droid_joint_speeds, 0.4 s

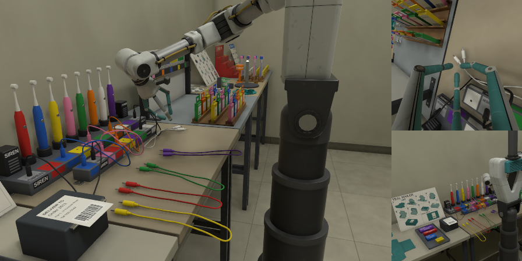R joints 65 51 -92 98 58 -107 -20, 495 -453 68, -21 -58 -79, 26 74 -62, 22, tips 0 -18 199, 15 8 199, -15 9 200. Torso joints 436. Base. Camera 45 644 391, 28 -91 -31, -96 -29 -1

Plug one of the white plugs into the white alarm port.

[-0.08, 0.07, -0.09, -0.11, -0.06, 0.21, -0.04, 0.88, 0.000, 0.000, 0.000, 0.000, 0.000, 0.000, 0.000, 0.000, 0.000, 0.001, 0.000, 0.000, 0.000]
